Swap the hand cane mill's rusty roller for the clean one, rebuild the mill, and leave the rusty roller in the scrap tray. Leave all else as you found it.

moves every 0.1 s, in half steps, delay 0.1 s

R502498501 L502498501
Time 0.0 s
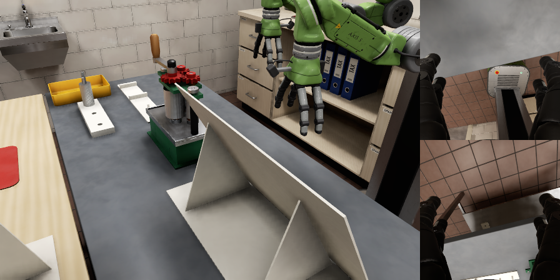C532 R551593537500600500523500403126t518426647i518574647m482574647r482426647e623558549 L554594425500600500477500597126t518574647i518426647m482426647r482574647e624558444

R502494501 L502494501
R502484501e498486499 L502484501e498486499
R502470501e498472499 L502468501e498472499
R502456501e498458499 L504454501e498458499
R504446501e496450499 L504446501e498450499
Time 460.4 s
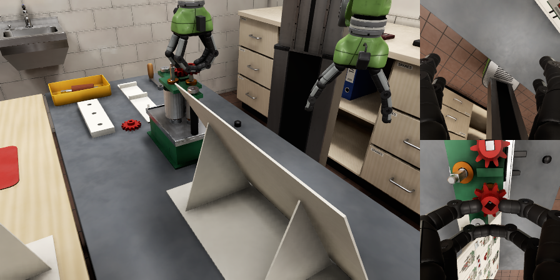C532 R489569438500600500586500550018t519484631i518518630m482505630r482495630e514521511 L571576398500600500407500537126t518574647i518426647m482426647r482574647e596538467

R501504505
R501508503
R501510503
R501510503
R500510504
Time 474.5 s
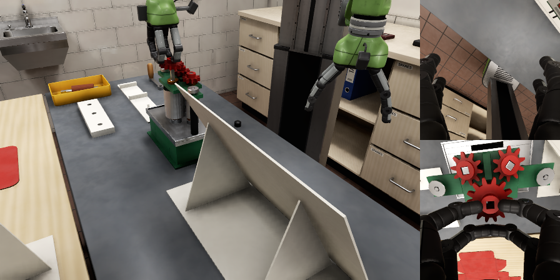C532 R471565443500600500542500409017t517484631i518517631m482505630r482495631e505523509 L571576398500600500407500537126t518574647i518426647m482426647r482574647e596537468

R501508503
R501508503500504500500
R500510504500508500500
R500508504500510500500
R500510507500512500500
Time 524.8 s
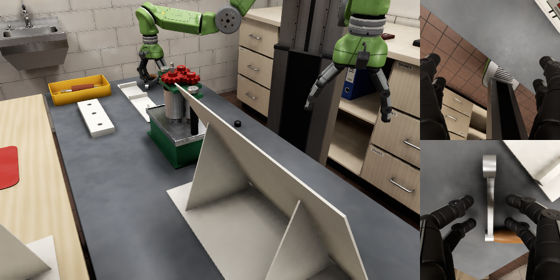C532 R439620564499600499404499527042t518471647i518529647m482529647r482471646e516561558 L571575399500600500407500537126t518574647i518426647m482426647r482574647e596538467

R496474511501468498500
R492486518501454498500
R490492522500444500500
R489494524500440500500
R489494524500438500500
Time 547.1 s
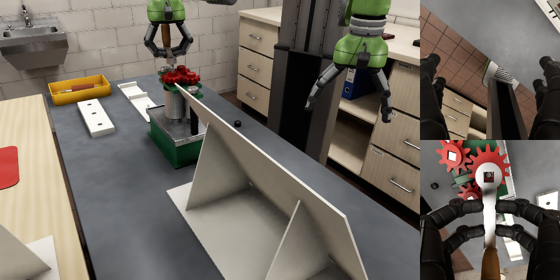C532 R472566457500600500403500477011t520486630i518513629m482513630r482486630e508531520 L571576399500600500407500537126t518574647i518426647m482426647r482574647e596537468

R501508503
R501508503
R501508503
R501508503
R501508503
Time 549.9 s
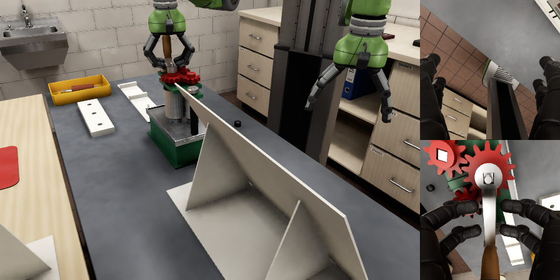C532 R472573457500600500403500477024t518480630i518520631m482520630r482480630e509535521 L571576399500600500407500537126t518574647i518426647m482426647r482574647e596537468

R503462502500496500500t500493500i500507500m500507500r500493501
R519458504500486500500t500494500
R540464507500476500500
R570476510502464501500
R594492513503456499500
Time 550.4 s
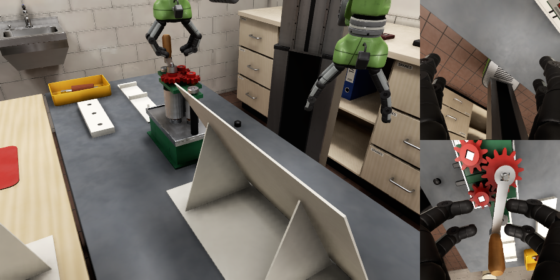C532 R478565457500600500406500465038t518473630i518527631m482527630r482474631e511530522 L571576399500600500407500537126t518574647i518426647m482426647r482574647e596537468

R603514513501452498500
R599534513501450498500
R583562513501450498500
R565582515501450498500
R553594521501452498500e522554538
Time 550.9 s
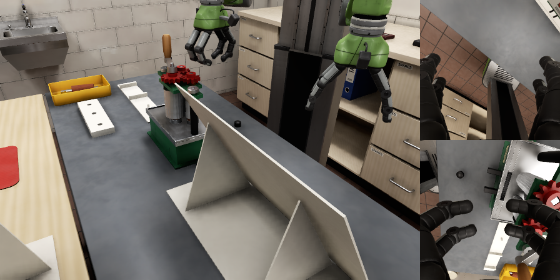C532 R502574460499600500431500428038t518473630i518527631m482527630r482474631e521534530 L572576399500600500407500537126t518574647i518426647m482426647r482574647e596537468

R545594530498452499500
R540594539498454499500
R537592544498454499500
R534594545500454500500
R531594543500456500500
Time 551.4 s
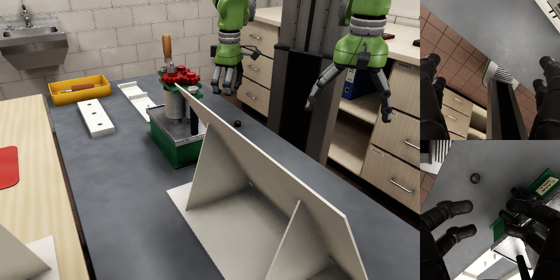C532 R513599469499600500468500405038t518473630i518527631m482527630r482473631e527548542 L571576399500600500407500537126t518574647i518426647m482426647r482574647e596537467

R522590531499464497500
R511578518498476499500
R503550506
R501524503
R502508501500500500500
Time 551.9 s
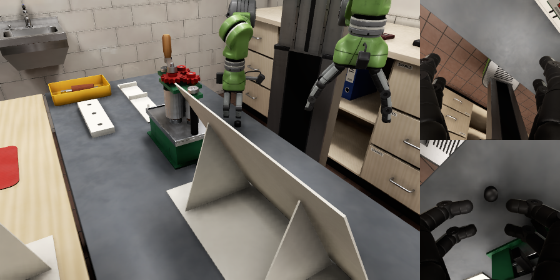C532 R517618474500600500491500400038t518473630i518527631m482527630r482473631e528555550 L571576399500600500407500537126t518574647i518426647m482426647r482574647e596537467

R501502503
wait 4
R499498502
hold
hold
hold
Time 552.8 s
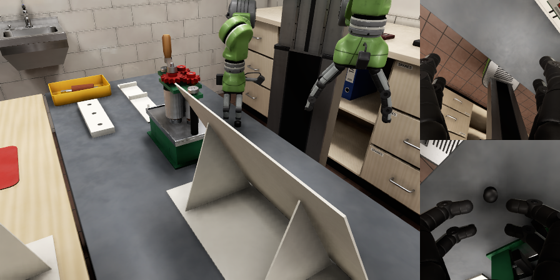C532 R517618474500600500491500400038t518473630i518527631m482527630r482473631e528555550 L571576399500600500407500537126t518574647i518426647m482426647r482574647e596537467

R499518502498500499500t500503500i500499500m500499500r500501500
R497536501t500507498i500493497m500493498r500507497
R499542502t500504500i500498500m500498500r500502500e499504497
R500536500t500502500i500496499m500496499r500505499
R501522503t500507497i500488495m500488495r500512495
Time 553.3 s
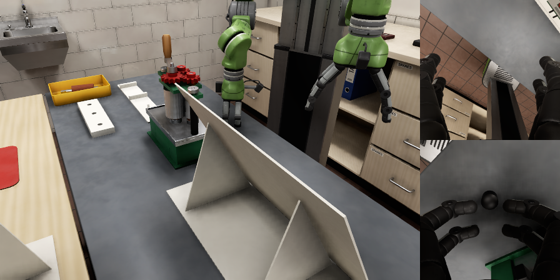C532 R517625474500600500491500400029t518478630i518523630m482523630r482477630e528557550 L571576399500600500407500537126t518574647i518426647m482426647r482574647e596537467

Rt500499500i500498500m500498500r500502500
Rt500504498i500491497m500491497r500508497
Rt500495503i500507504m500506504r500493504
Rt500500502i500500503m500500503r500500503
Rt500498502i500503503m500498503r500502503
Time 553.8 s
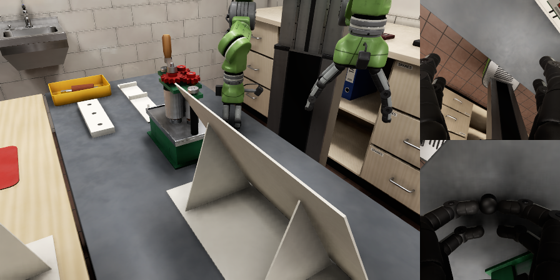C532 R517627474500600500491500400023t518479630i518518629m482518629r482482629e528557550 L571576399500600500407500537126t518574647i518426647m482426647r482574647e596537467

Rm500496501
Rm500495500r500505500
Rm500495500r500506500
Rm500495500r500506500
Rm500495500r500506500
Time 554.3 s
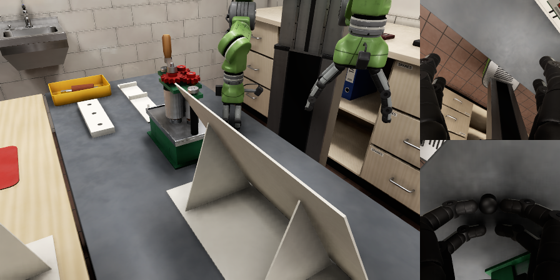C532 R517627474500600500491500400025t518478631i518519631m482513631r482488631e528557550 L571576399500600500407500537126t518574647i518426647m482426647r482574647e596537467

Rm500495500r500506500
Rm500495500r500505500
Rm500495500
Rt500509497i500491496m500492495r500508495
Rt500505500i500497500m500497499r500502499
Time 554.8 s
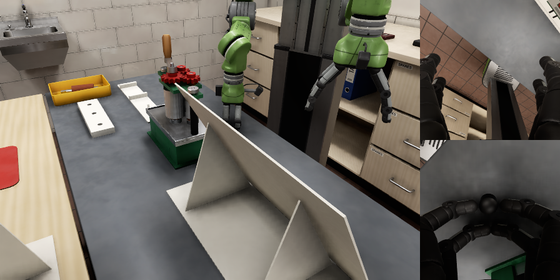C532 R517627474500600500491500400022t518480630i518518630m482507631r482494631e528557550 L571576399500600500407500537126t518574647i518426647m482426647r482574647e596537467

Rt500507500i500495500
Rt500505498i500494497m500493496r500508495
Rt500510494i500485491m500484489r500516489
R501498503t500514490i500478485m500478483r500522482
R500484500t500514491r500522483
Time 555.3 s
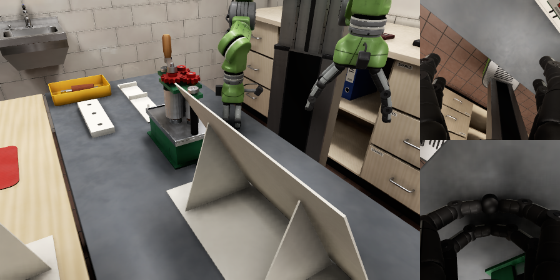C532 R517627474500600500491500400016t519484630i518517630m482506631r482495631e528557550 L571576399500600500407500537126t518574647i518426647m482426647r482574647e596537467

R500464500500502500500t500515492i500477487m500477484r500523483
R499438495500514500500
R497418489500526500500
R494402483500532500500
R492394477500536500500
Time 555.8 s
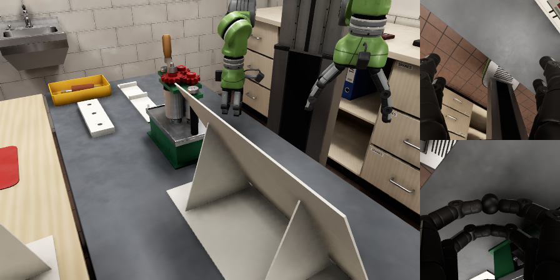C532 R516613472500600499478499402016t519485630i518517631m482505630r482495630e528554549 L571576399500600500407500537126t518574647i518426647m482426647r482574647e596537467

R493392475502538501500
R493392475503538499500
R493390475501536498500
R493390473500536500500
R493392473502538501500
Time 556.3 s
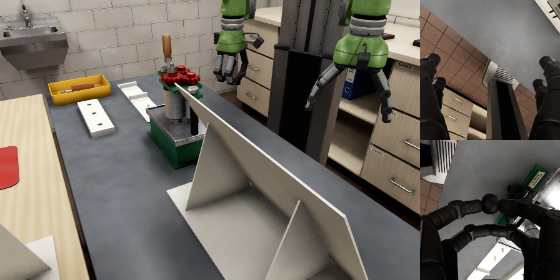C532 R514584465500600499448499415016t519485630i518517631m482505630r482495631e526545540 L571576398500600500407500537126t518574647i518426647m482426647r482574647e596537467

R492396470502538501500
R489416464500534500500
R480444459500532500500
R455472465500532500500
R429490475500532500500
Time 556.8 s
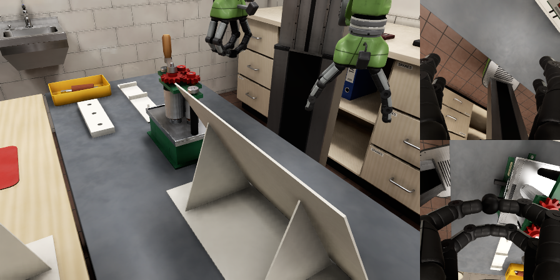C532 R510563455500600500423500436016t519485630i518517631m482505630r482495631e524530527 L571576399500600500407500537126t518574647i518426647m482426647r482574647e596537468

R407500493500534500500
R395500507497536501500
R391498513497536501500
R394498513499536502500
R412498512499530502500e460496486
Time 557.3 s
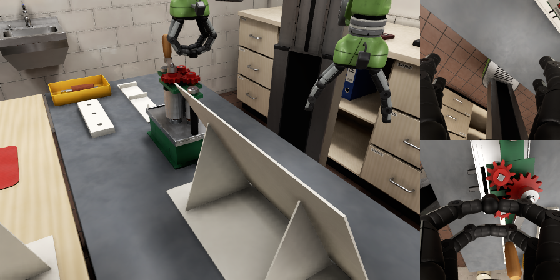C532 R484563454501600500407501464016t519485630i518517631m482505630r482495631e514529520 L571576399500600500407500537126t518574647i518426647m482426647r482574647e596537468

R437498510499520502500e468498491
R466500506499510502500e482500495
R489498503499504502500e493502496
R501498503
hold
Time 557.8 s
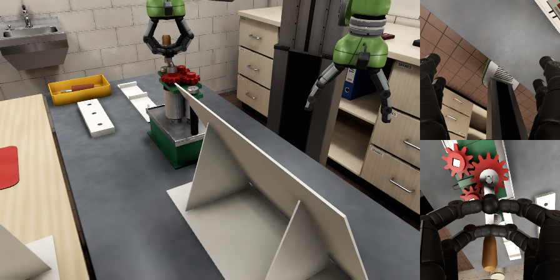C532 R472563455500600500403500477016t519485630i518517631m482505630r482495631e508528518 L571576399500600500407500537126t518574647i518426647m482426647r482574647e596537468

R502500501
R504500489
R508500477
R509504473
R507506479
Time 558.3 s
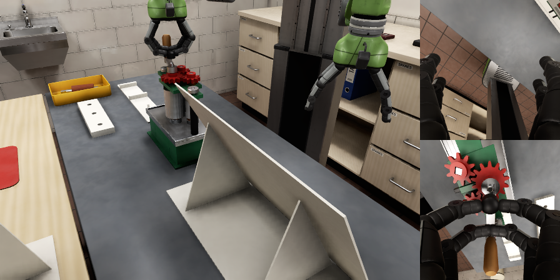C532 R474563452500600500403500477016t519485630i518517631m482505630r482495631e508528516 L571576399500600500407500537126t518574647i518426647m482426647r482574647e596537468

R506504490
hold
hold
hold
hold
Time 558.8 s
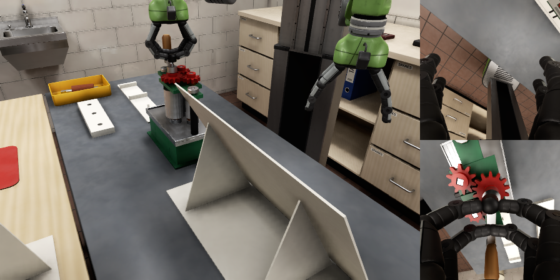C532 R475564449500600500403500476016t519485630i518517631m482505630r482495631e508529514 L571576399500600500407500537126t518574647i518426647m482426647r482574647e596537468

hold
R499498502
R497498501
R499500502
R501504503
R501506503
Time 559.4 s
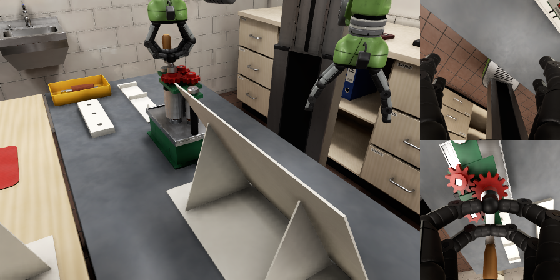C532 R474565449500600500403500476016t519485630i518517631m482505630r482495631e507529514 L571576399500600500407500537126t518574647i518426647m482426647r482574647e596537468

R501506503i500477485
R500506504
R500506504
R499506502
R499504502
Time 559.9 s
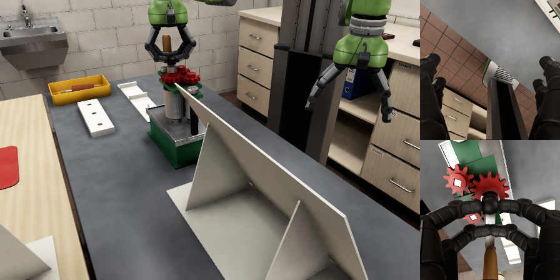C532 R474567449500600500403500476016t519485630i518517631m482505630r482495631e507531514 L571576399500600500407500537126t518574647i518426647m482426647r482574647e596537468

R501506503
R502506504
R501504503
hold
hold
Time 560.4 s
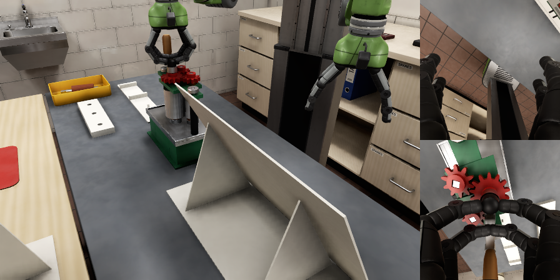C532 R474568449500600500403500476016t519485630i518517630m482505630r482495631e507532514 L571576399500600500407500537126t518574647i518426647m482426647r482574647e596537468

R501506503
R501510503
R501512503
R500514504
R500514504
Ri501478487
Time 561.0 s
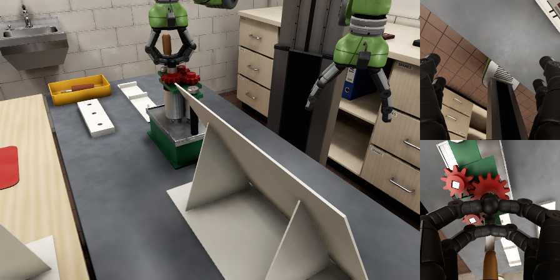C532 R474568449500600499403499476016t519485630i518517630m482505630r482495631e507533514 L572575399500600500407500537126t518574647i518426647m482426647r482574647e596537468

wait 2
R501506503t500507496i500488495m500488493r500513493
R501502503t500499500i500499500m500499500r500501500
R501500503i500501500m500501500r500499500
Rt500498500r500499499
Rt500498500i500502500m500501499r500499499
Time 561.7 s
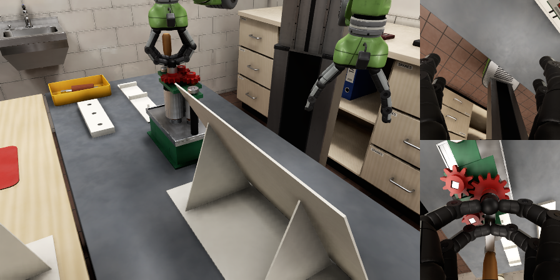C532 R474568449500600499403500477018t519483630i518517630m482507631r482494632e507532514 L571576398500600500407500537126t518574647i518426647m482426647r482574647e596537467

R501494505t500498500i500503500m500502499r500498499
R501476505t500492501i500509500m500512499r500488499
R503462506500498500500i500510501m500515500r500484500
R513468514500488500500t500496500i500506500
R526486524500480500500t500501499i500501500
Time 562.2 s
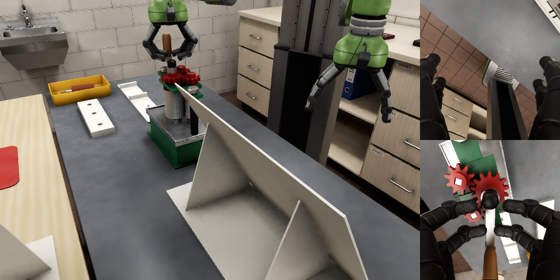C532 R474564449500600500403500476033t519476631i518525630m482515630r482485630e508529514 L571576399500600500407500537126t518574647i518426647m482426647r482574647e596537468

R536500534500472500500i500497500r500497500
R542506540500466500500t500501500i500496500
R545508542503462499500
R544508544503462499500e528498544
R536512546501462498500
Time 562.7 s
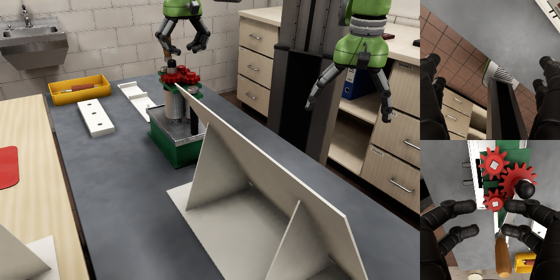C532 R483564457499600499413499451031t519477630i518524630m482523631r482477631e514529523 L571576399500600500407500537126t518574647i518426647m482426647r482574647e596537468

R528516548501462498500
R508524558501462498500
R487528566500462500500
R465536577502464501500e509528549
R449540581502464501500e506528545
